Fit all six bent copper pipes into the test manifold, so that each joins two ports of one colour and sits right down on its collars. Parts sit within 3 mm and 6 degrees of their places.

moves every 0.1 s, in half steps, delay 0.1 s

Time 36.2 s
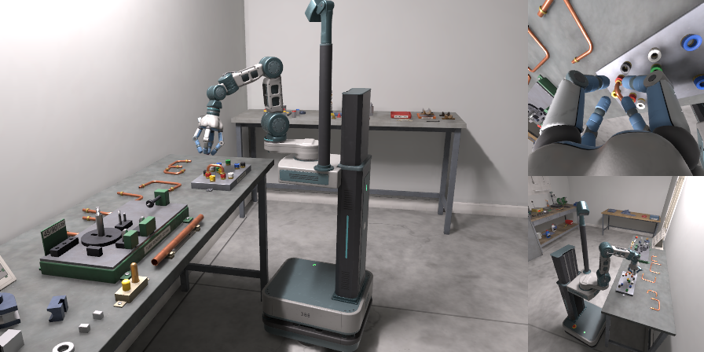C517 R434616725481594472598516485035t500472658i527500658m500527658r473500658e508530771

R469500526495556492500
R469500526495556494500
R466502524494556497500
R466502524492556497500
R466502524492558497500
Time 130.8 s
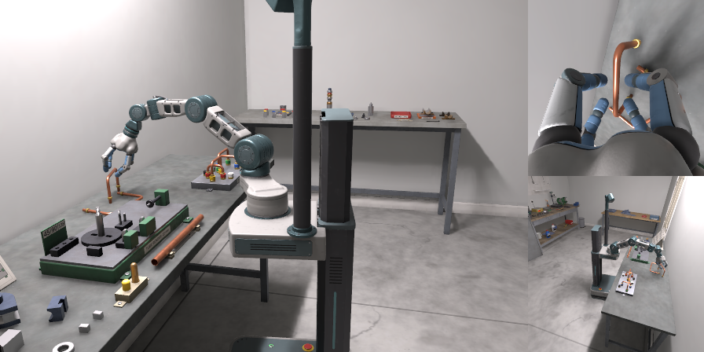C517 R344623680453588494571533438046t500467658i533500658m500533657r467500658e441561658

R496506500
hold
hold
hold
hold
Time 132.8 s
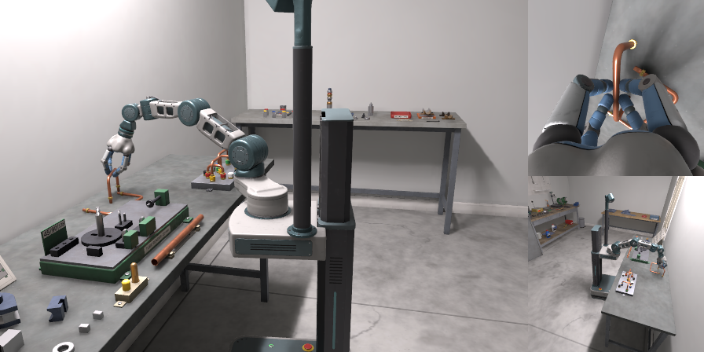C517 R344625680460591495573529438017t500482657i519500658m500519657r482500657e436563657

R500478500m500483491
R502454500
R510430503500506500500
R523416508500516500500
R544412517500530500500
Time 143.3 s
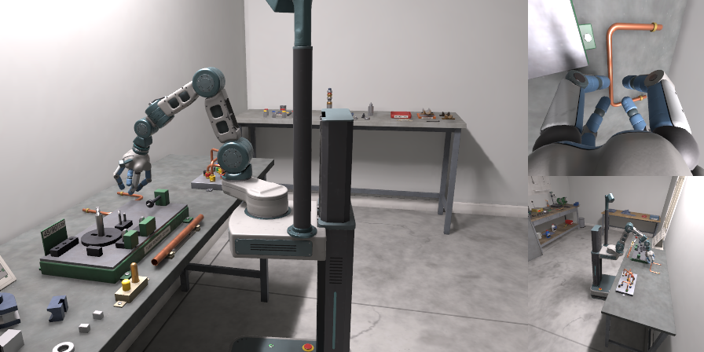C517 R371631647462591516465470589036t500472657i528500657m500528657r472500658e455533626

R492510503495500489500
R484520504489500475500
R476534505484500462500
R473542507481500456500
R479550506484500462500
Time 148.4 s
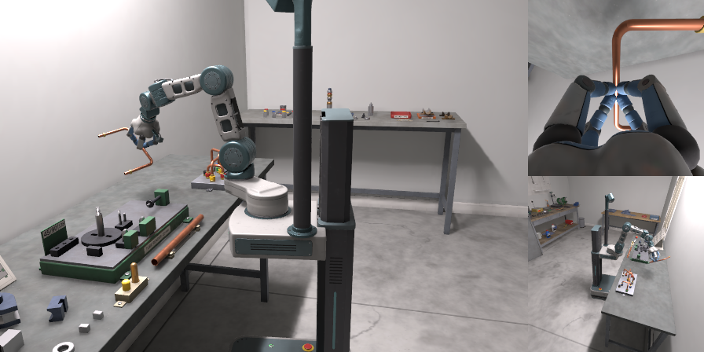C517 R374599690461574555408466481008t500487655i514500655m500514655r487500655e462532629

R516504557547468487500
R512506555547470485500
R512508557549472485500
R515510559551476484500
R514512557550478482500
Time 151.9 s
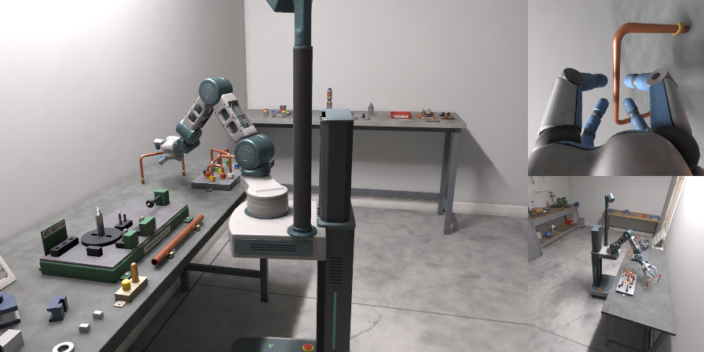C517 R386618733444535575458566438045t500468657i532500657m500532657r467500657e458543653

R497490506469498477500
R495492507469500477500
R493494507469500477500
R493496507469500477500
R495498511469500477500
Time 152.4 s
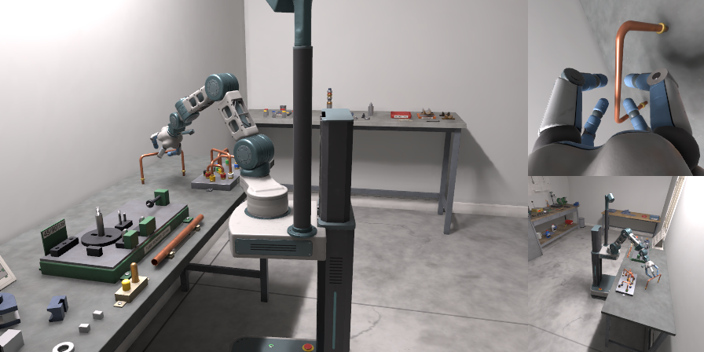C517 R384616734454566560472553420045t500468657i532500657m500532657r467500657e462540653

R493500509469500477500
R493502509471500477500
R493504509472500479500
R495510509478500482500
R495514509485500488500
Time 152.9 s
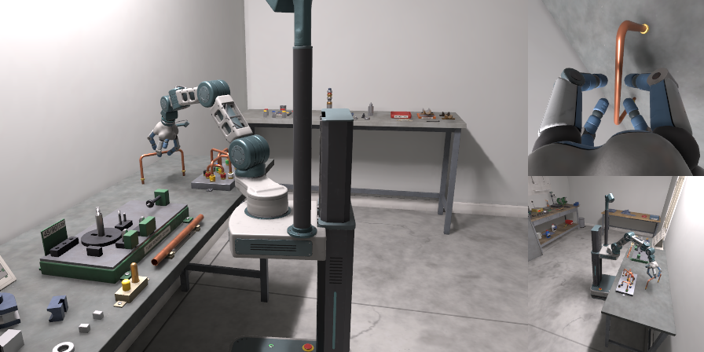C517 R383617736470587538481534408045t500468657i532500657m500532657r467500657e453548661

hold
hold
hold
hold
R500502500
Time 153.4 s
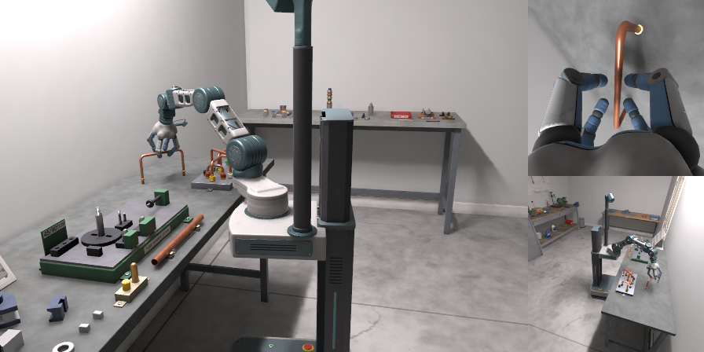C517 R383619737475591532483529406045t500468657i532500657m500532657r467500657e449552664

hold
hold
Rt500502500i497500500m500497500r503500500
Rt500504500i496500500m500496500r504500500
hold
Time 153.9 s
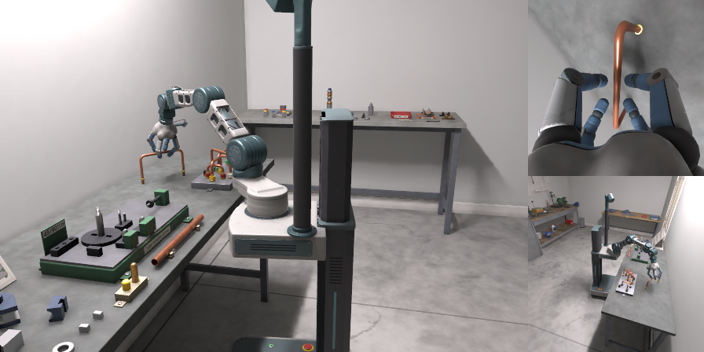C517 R383619737475591532483529406045t500468657i532500657m500532657r468500657e449552664

Rt500504500i496500500m500496500r504500500
Rt500504500i496500500m500496500r504500500
Ri496500500m500496500r504500500
Rt500504500i496500500m500496500r504500500
Rt500504500i496500500m500496500r504500500
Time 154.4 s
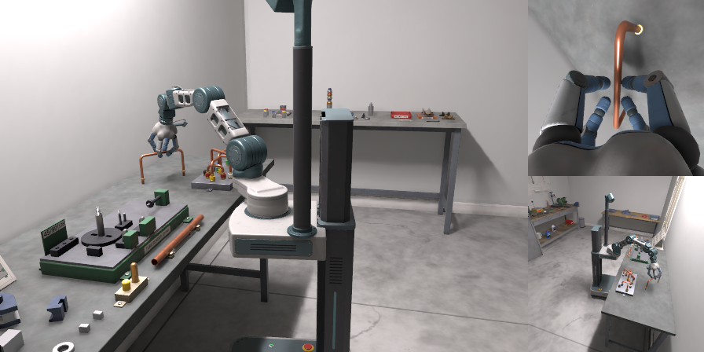C517 R383619737475591532483529406032t500474657i526500657m500526657r474500657e449552664

Ri496500500m500496500r504500500
Rt500504500i496500500m500496500r504500500
Rt500504500i496500500m500496500r504500500
Ri496500500m500496500r504500500
Rt500499500i501500500m500496500r499500500
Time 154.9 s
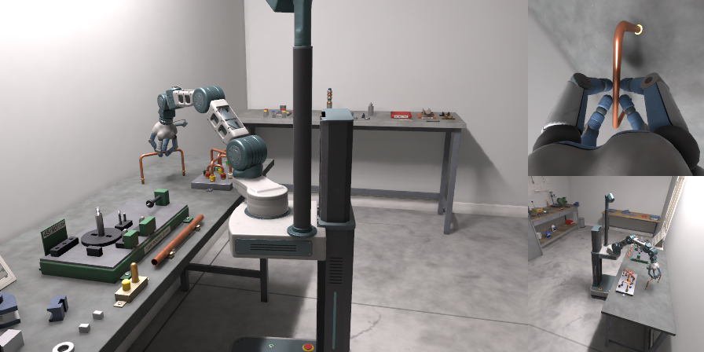C517 R383619737475591532483529406021t500480657i521500658m500520657r479500657e449552664

Rt500503498i494500497m500495497r505500497
Rt500508496i487500494m500489494r512500494
Rt500512495i481500491m500484491r518500491
R500496500i483500491
R500480500i484500492
R500460500m500484492
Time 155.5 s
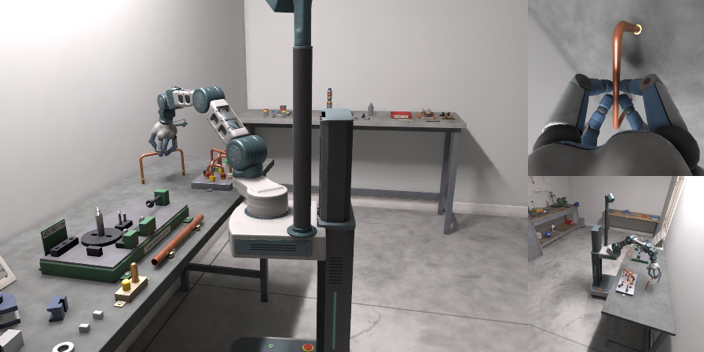C517 R383619737475591532483529406017t500482656i518500657m500518656r482500656e449552664

R504438498t500509495
R512420499
R530410501
R551406502
R575418502
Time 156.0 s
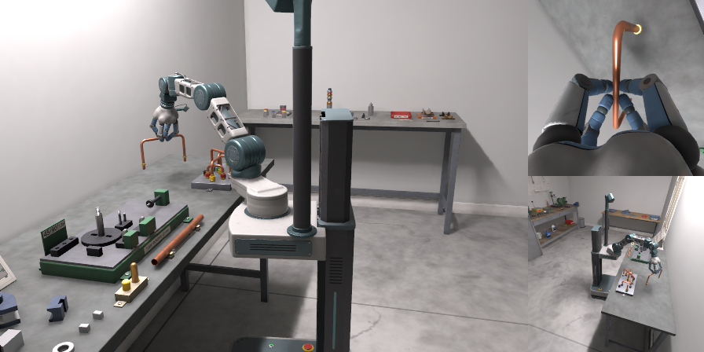C517 R387599737475591533483529406016t500482656i518500657m500518656r482500656e450549663

R595434502
R609452504
R615466503e589466490
R617480503e591472488
R617490503e587474484
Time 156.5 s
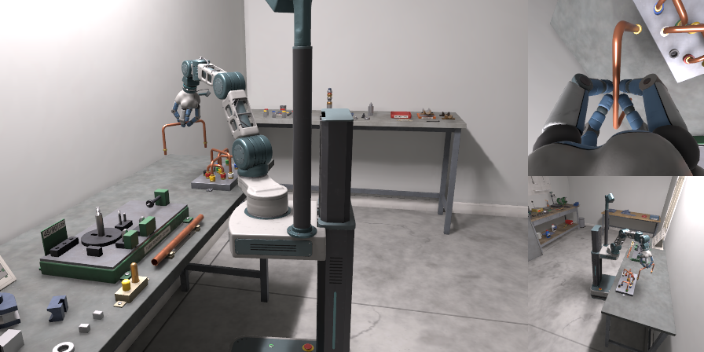C517 R414585738475591533483529406016t500482656i518500657m500518656r482500656e469539659

R617502501
R615512501
R607524502
R593536502
R570546500
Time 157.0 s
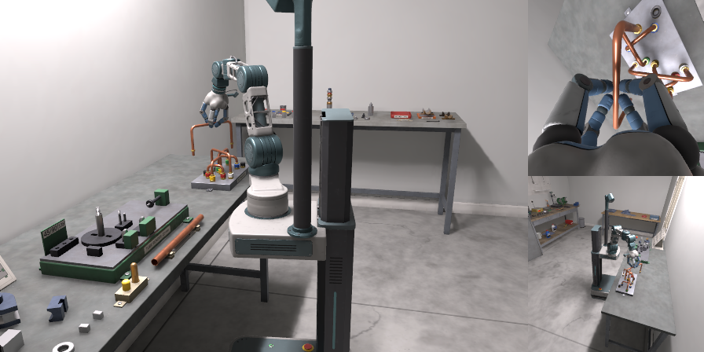C517 R444588739475591533483529406016t500482656i518500657m500518656r482500656e491533653

R548554501
R526552501
R510544499
R502526500
R500512500
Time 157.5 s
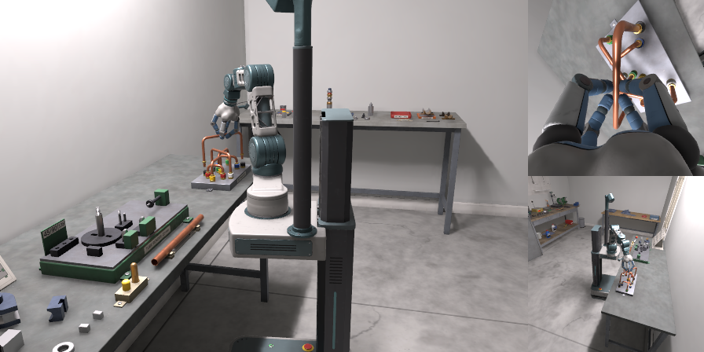C517 R453602739475591532483529406016t500482656i518500657m500518656r482500656e497533652

hold
hold
hold
hold
R505498506500498500500
R507500509
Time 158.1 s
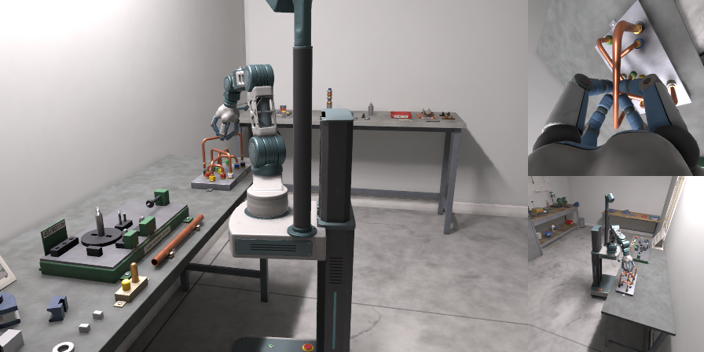C517 R453602739475591532483529406016t500482656i518500657m500518656r482500656e497533652

R507506507498498502500
R502510502
R500512500
R500512500
R500512500
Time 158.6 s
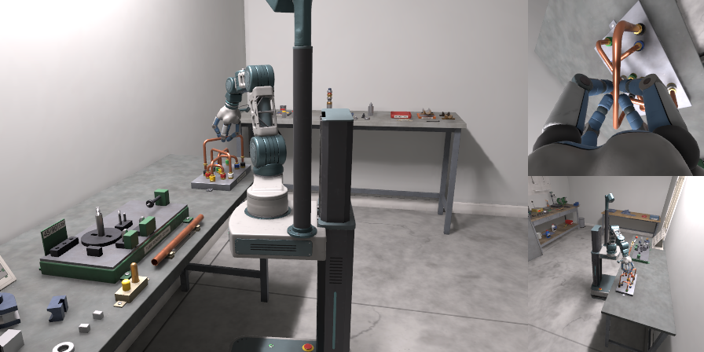C517 R454605740474591531484528405016t500482656i518500657m500518656r482500656e497533654

R500510500
R500506498
hold
Rt500509496i484499491m500484491r514499493
hold
R500500500
R500508500
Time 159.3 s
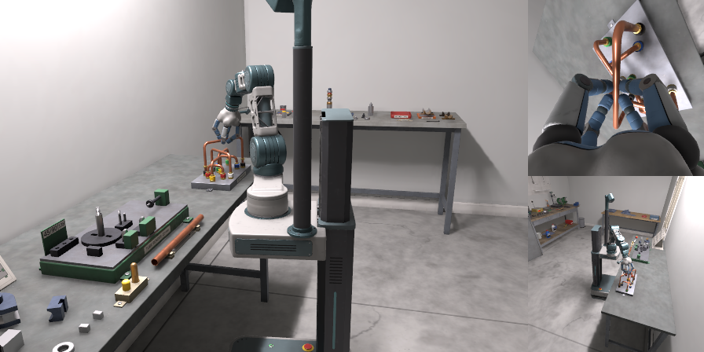C517 R454607740474591531484528405016t500482656i518500656m500518656r482500656e497533654

R500516500
R500518498
R500514498
R500508500
R500502500
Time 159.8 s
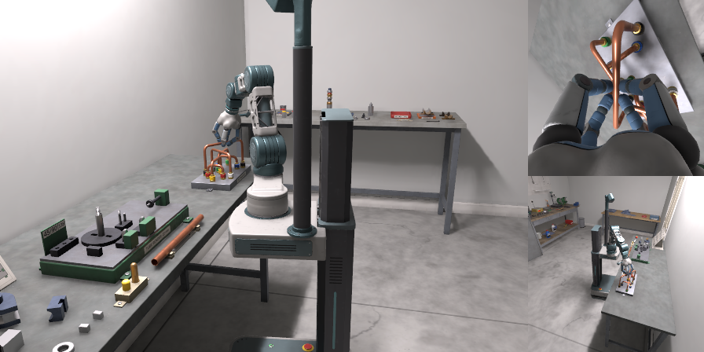C517 R454610740474591531484528405016t500482656i518500656m500518656r482500656e497534655

hold
hold
Rt500505498i492499496m500492496r507499497
R502498498t500499500i501500500m500499500r499500500
R502496498t500498500i502500500m500502500r498500500
R502494498t500496500i504500500m500504500r496500500
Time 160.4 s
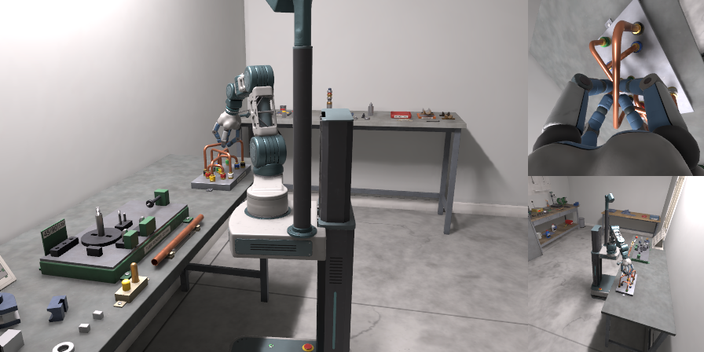C517 R454611740474591531484528405019t500481656i520500657m500519657r480500657e497534655

R505478493t500494500i506500500m500507500r494500500
R511462487t500493500i507500500m500508500r493500500
R515446476t500495501i505500501m500505501r495500501
R519434470
R522422463
